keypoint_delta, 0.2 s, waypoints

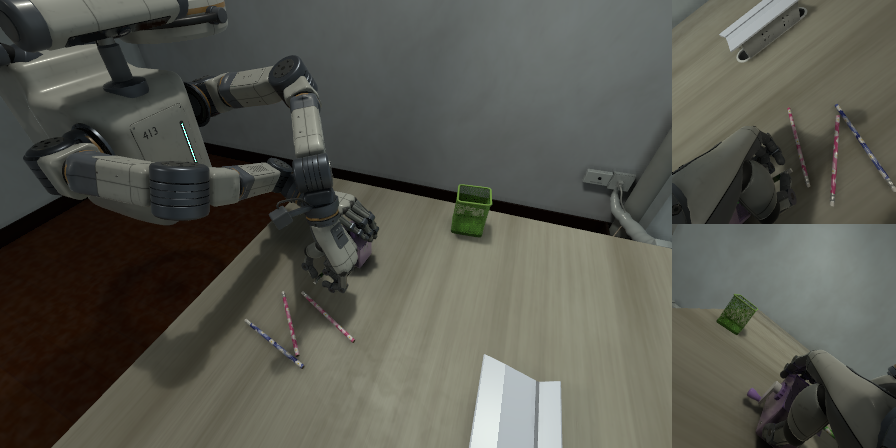R 19 496 563, 43 88 -21, 79 -48 -37, 71, tips 15 3 124, 21 84 126, 4 94 125, -12 92 122, -28 96 106. L -63 500 430, -42 90 9, -77 -40 50, 5, tips 17 -32 107, 18 -61 108, 6 -43 72, -10 -40 64, -21 -39 58. Camera 547, -4 64 77, 100 6 0

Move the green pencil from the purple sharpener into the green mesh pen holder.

R500502500511494492488508504t495519499i499498500m502491500r501496500l501499500 L498502501497498502504502497t500499500i500500500m500500502r499500501l500499501
